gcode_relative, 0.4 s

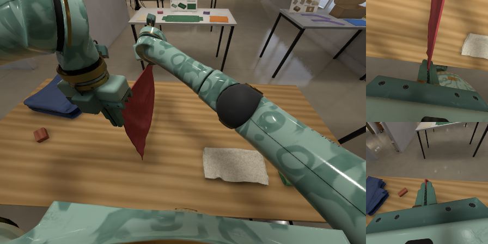R 674 191 1150, 81 31 -50, 36 -93 0, 3. L 311 189 1157, -1 0 -100, -5 -100 0, 3. Base. Camera 122 7 1421, 60 5 -80, 8 -100 0

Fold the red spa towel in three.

T1 G91 G1 X0.0 Y0.0 Z0.0 A0.0 B0.0 C0.0 S3.9
T2 G91 G1 X0.0 Y0.0 Z0.0 A0.0 B0.0 C0.0 S4.2
